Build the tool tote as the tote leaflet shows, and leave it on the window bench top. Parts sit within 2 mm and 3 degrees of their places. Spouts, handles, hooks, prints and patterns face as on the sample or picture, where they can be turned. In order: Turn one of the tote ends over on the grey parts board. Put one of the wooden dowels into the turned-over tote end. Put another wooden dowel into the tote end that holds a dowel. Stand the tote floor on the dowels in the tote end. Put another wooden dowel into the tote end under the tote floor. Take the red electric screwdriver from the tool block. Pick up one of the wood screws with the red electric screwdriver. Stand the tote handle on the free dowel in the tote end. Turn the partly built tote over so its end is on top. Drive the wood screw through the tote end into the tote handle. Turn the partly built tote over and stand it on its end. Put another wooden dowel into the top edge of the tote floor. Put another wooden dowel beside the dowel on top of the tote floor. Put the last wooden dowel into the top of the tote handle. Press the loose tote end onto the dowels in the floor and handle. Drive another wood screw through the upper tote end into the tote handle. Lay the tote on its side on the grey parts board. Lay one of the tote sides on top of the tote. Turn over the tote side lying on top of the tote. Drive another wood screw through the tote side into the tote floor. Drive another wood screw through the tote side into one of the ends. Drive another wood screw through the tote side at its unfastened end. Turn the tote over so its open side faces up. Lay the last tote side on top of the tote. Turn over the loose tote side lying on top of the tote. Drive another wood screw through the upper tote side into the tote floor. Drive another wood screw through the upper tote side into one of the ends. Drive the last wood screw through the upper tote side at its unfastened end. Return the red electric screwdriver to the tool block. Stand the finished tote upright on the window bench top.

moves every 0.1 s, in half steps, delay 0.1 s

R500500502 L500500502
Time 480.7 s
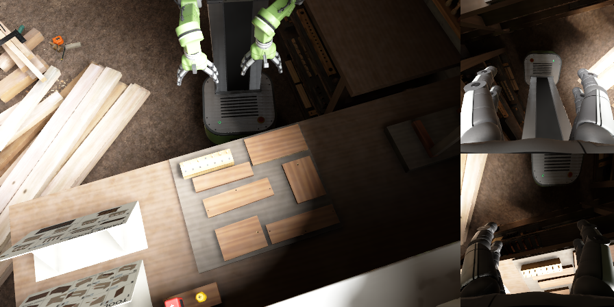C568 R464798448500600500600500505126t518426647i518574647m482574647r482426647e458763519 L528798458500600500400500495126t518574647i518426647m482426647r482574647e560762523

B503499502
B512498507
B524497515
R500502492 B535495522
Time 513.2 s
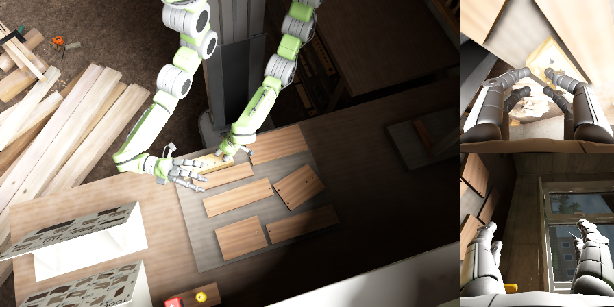C568 R473772335596500473500400500126t518425646i518574647m482574647r482426647e450760419 L489830384470594516453500412021t518519647i518481646m482481646r482519647e544779443

hold
hold
hold
Lt500495500i500504500m500504500r500495500
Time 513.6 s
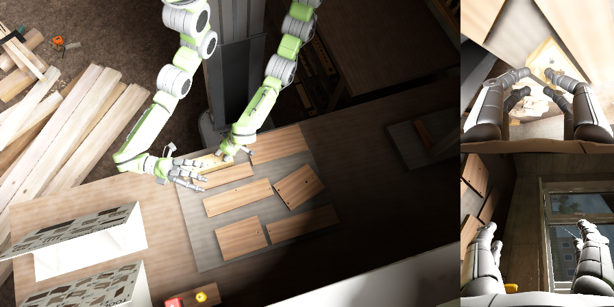C568 R473772336596500473500400500126t518425646i518574647m482574647r482426647e450760419 L490830384470594516453500412021t518519647i518481646m482481646r482519647e544779443

hold
Lt500495500i500505500m500504500r500495500
Lt500495500i500505500m500504500r500495500
Lt500495500i500505500m500504500r500495500
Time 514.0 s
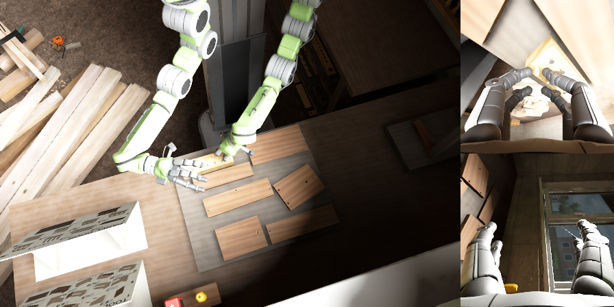C568 R473772335596500473500400500126t518425646i518574647m482574647r482426647e450760419 L490830384470594516453500412015t518515647i518484646m482484646r482515647e544779443

Lt500494500i500505500m500504500r500495500
Lt500494500i500505500m500504500r500495500
Lt500499500i500501500m500504500r500495500
Li500500499m500504500r500495499
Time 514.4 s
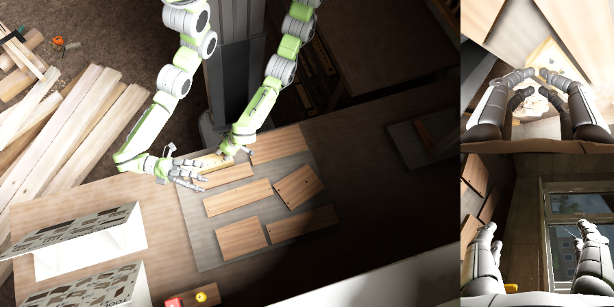C568 R473772336596500473500400500126t518425646i518574647m482574647r482426647e450760419 L490829384470594516453500412006t518510647i518489647m482488646r482510647e544779443

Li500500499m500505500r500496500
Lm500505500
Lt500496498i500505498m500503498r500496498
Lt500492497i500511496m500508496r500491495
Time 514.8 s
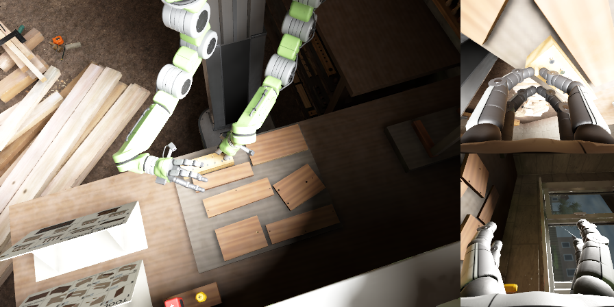C568 R473772336596500473500400500126t518425646i518574647m482574647r482426647e450760419 L490829384470594516453500412006t518510647i518488647m482492647r482506647e544779443

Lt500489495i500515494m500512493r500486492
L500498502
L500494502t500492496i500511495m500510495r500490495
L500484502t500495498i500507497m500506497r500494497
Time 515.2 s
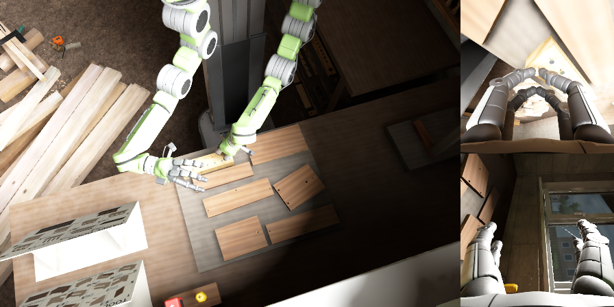C568 R473772335596500473500400500126t518425646i518574647m482574647r482426647e450760419 L490830384470594516453500412003t518508646i518490646m482493646r482504646e544779443

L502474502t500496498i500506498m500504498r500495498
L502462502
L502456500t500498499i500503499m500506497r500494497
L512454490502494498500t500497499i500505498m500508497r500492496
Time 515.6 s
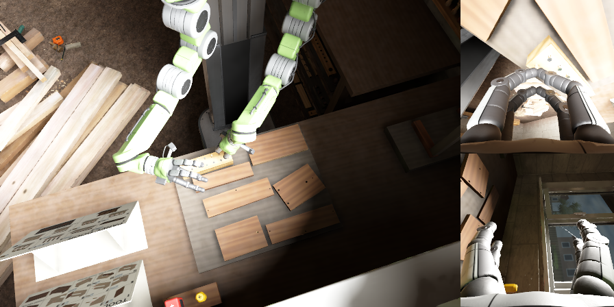C568 R473772335596500473500400500126t518425646i518574647m482574647r482426647e450760419 L490825384470594516453500412000t518506645i518493645m482492646r482505646e544778442

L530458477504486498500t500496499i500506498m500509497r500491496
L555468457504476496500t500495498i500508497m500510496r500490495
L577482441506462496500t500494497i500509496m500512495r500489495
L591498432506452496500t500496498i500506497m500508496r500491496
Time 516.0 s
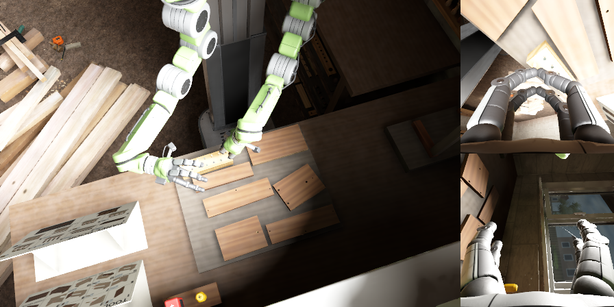C568 R473772336596500473500400500126t518425646i518574647m482574647r482426647e450760419 L496817379470594515462502408000t518506645i518493645m482493646r482504646e545773439

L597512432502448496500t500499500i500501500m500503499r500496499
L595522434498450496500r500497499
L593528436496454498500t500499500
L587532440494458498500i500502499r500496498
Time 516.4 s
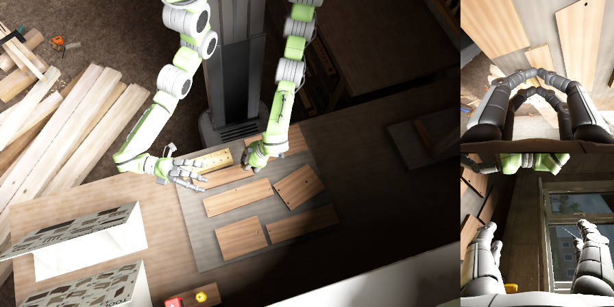C568 R473772335596500473500400500126t518425646i518574647m482574647r482426647e450760419 L515819364468594507497506400000t518506646i518493646m482492646r482505646e551773434

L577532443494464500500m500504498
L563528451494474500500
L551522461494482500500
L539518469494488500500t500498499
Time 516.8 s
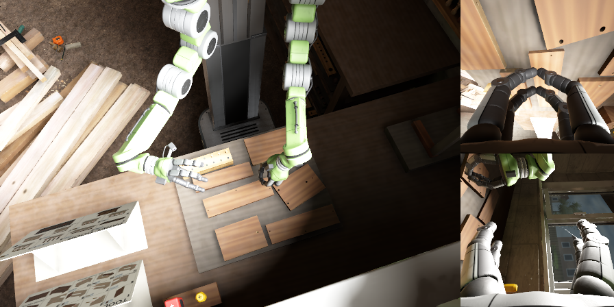C568 R473772336596500473500400500126t518425646i518574647m482574647r482426647e450760419 L531825351467594496523504403000t518506646i518493646m482492646r482505646e557774430

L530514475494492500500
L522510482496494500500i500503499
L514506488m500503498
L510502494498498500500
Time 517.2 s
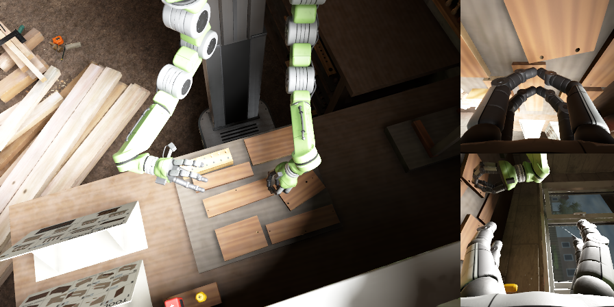C568 R473772335596500473500400500126t518425646i518574647m482574647r482426647e450760419 L538828345467594491529501404000t518506646i518493646m482492646r482505646e560774428

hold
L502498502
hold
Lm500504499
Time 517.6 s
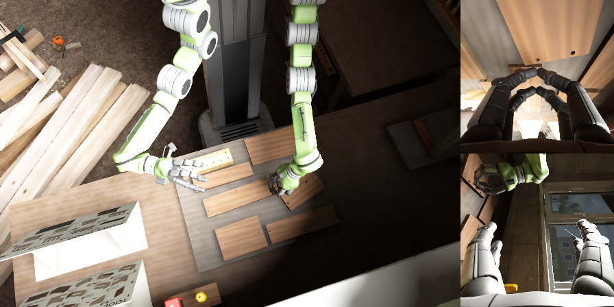C568 R473772335596500473500400500126t518425646i518574647m482574647r482426647e450760419 L539829344467594490530500405000t518506646i518493646m482492646r482505646e560774427

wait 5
L488496514500506498500t500499500i500501500m500502499r500499499
L472494527502512494500t500505500i500496500m500496500r500506500
L445488545504520488500t500511501i500491501m500490501r500513501
L425482561506528486500t500512501i500489501m500488501r500514501
